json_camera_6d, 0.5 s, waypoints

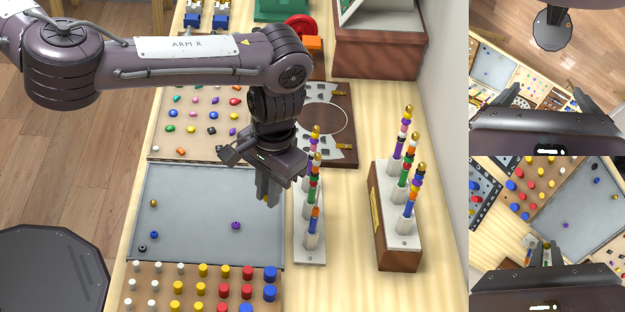R 56 66 1072, -2 72 69, -71 -50 50, 14. L -287 -400 1147, -2 72 69, -42 -63 65, 110. Base. Camera 922, 2 -72 -69
{"right": {"position": [0.056, 0.066, 1.072], "rotation": [-0.708, 0.482, -0.516, -0.706, -0.501, 0.501], "gripper": 0.014}, "left": {"position": [-0.287, -0.400, 1.147], "rotation": [-0.905, 0.279, -0.321, -0.425, -0.634, 0.646], "gripper": 0.110}, "base": [0.000, 0.000, 0.000]}

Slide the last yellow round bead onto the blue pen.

{"right": {"position": [0.129, 0.028, 1.036], "rotation": [-0.708, 0.480, -0.518, -0.706, -0.499, 0.503], "gripper": 0.010}, "left": {"position": [-0.288, -0.400, 1.146], "rotation": [-0.905, 0.279, -0.321, -0.425, -0.634, 0.646], "gripper": 0.110}, "base": [0.000, 0.000, 0.000]}
